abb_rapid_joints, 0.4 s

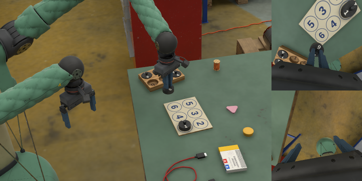R joints 103 19 -85 97 103 -97 79, 718 95 1030, 0 0 -100, 0 -100 0, 110. L joints -36 125 23 99 116 -70 22, 747 536 919, -1 0 -100, 0 -100 0, 13. Torso joints 503. Camera 1782 -589 2088, -59 53 -61, 72 69 -8
T_ROB_R: MoveAbsJ [102.9,19.5,-85.0,97.3,102.9,-97.4,79.3], vmax, fine, tool0;
T_ROB_R: g_MoveTo 110.0;
T_ROB_L: MoveAbsJ [-35.6,124.9,22.9,99.1,116.1,-69.7,21.9], vmax, fine, tool0;
T_ROB_L: g_MoveTo 13.2;
Set_torso [502.6];

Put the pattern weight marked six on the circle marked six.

T_ROB_R: MoveAbsJ [102.9,19.4,-85.0,97.4,102.9,-97.4,79.4], vmax, fine, tool0;
T_ROB_L: MoveAbsJ [-41.3,128.6,25.8,94.3,118.1,-67.5,20.8], vmax, fine, tool0;
T_ROB_L: g_MoveTo 0.3;
